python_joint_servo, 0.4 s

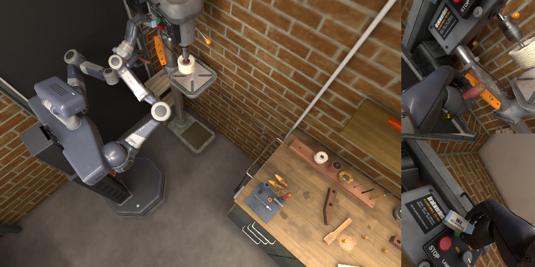R joints -7 109 -67 75 -5 -70 44, 575 119 547, 99 -9 -14, 16 39 91, 24, tips 15 28 124, 21 67 125, 4 67 125, -13 66 121, -28 64 109. L joints 55 96 -75 125 22 -87 80, 538 216 261, 69 16 -71, -69 -16 -71, 18, tips 15 -30 124, 21 -63 125, 4 -63 125, -13 -61 121, -28 -60 110. Torso joints 520. Base. Camera 126 -747 1295, 29 33 -90, 73 -68 -1
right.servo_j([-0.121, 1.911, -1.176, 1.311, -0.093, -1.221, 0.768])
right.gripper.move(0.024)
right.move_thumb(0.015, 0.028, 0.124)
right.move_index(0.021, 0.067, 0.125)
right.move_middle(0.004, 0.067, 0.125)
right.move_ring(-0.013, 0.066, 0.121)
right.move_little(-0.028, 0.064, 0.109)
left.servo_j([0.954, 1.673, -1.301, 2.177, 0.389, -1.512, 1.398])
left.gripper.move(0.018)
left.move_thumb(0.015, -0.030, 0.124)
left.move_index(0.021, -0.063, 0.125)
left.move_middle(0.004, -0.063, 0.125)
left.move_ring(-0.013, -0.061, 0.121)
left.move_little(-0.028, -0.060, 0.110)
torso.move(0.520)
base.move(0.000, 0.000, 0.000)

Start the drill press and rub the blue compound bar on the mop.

right.servo_j([-0.110, 1.889, -1.159, 1.224, -0.098, -1.107, 0.782])
right.gripper.move(0.009)
right.move_thumb(0.016, 0.059, 0.112)
right.move_index(0.020, 0.050, 0.119)
right.move_middle(0.004, 0.059, 0.122)
right.move_ring(-0.013, 0.061, 0.120)
left.servo_j([0.955, 1.673, -1.300, 2.178, 0.389, -1.512, 1.398])
left.gripper.move(0.003)
left.move_thumb(0.017, -0.061, 0.111)
left.move_index(0.021, -0.044, 0.118)
left.move_middle(0.004, -0.054, 0.121)
left.move_ring(-0.012, -0.058, 0.120)
